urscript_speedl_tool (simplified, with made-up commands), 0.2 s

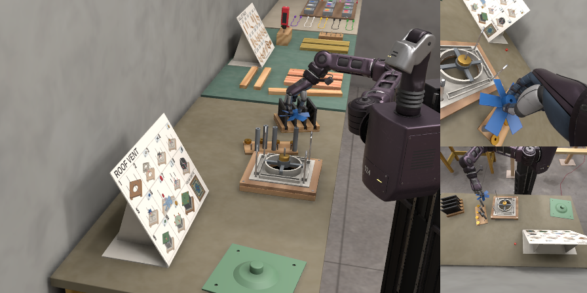R 283 759 1924, -1 100 1, -98 -1 -19, 17, tips 13 24 105, 19 53 107, 3 54 107, -8 34 56, -18 33 50. Base. Camera 951, 1 43 90, 100 -2 0

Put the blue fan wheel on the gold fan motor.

speedl(in_tool([0.180, 0.137, -0.039, -0.02, -0.02, -0.28]), a=5)
rq_move(249)
set_thumb([0.000, 0.000, 0.000])
set_index([0.000, 0.000, 0.000])
set_middle([0.000, 0.000, 0.000])
set_ring([0.000, 0.000, 0.000])
set_little([0.000, 0.000, 0.000])
set_base([0.000, 0.000, 0.00])
